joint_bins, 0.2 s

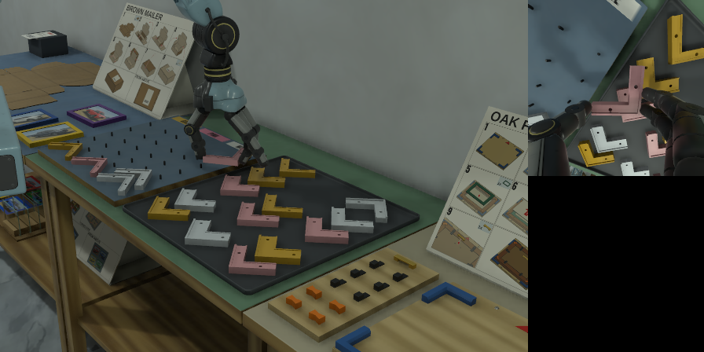R joints -41 44 -20 110 25 29 46, 628 259 78, 3 -2 -100, 74 -67 3, 82, tips 0 -54 176, 30 50 178, 0 51 178, -30 112 167. Torso joints 561. Base. Camera 117 -1204 693, 36 85 -40, 92 -39 1

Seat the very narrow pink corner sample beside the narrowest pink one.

124 119 149 143 105 113 83 112 128 128 128 128 128 128 128 128 128 128 129 128 128 128 128 128
